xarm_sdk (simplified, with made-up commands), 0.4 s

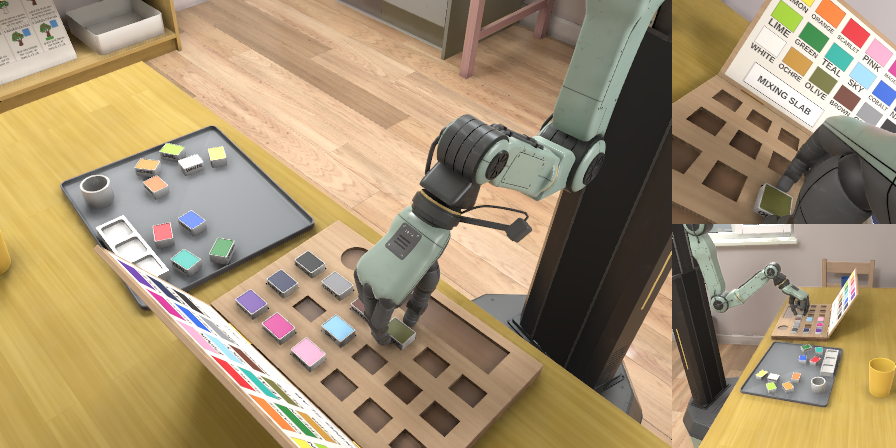R 527 133 909, 0 1 -100, 99 15 0, 16, tips 19 31 148, 20 79 150, 8 53 78, -14 51 69. Base. Camera 865 564 1607, -36 -64 -68, -87 49 0
arm.set_servo_cartesian([527.1, 133.2, 908.8, 179.9, -0.7, 98.8])
arm.set_gripper_position(119)
arm.move_thumb(18.7, 31.0, 148.5)
arm.move_index(20.5, 79.3, 150.1)
arm.move_middle(8.2, 53.1, 77.9)
arm.move_ring(-14.1, 50.6, 69.3)
base.move(0.0, 0.0, 0.0)

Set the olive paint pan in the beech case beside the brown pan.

arm.set_servo_cartesian([527.1, 133.3, 909.3, 180.0, -0.6, 98.8])
arm.set_gripper_position(158)
arm.move_thumb(18.6, 29.0, 148.5)
arm.move_index(19.4, 85.0, 150.0)
arm.move_middle(8.1, 53.2, 78.1)
arm.move_ring(-13.6, 50.2, 69.5)
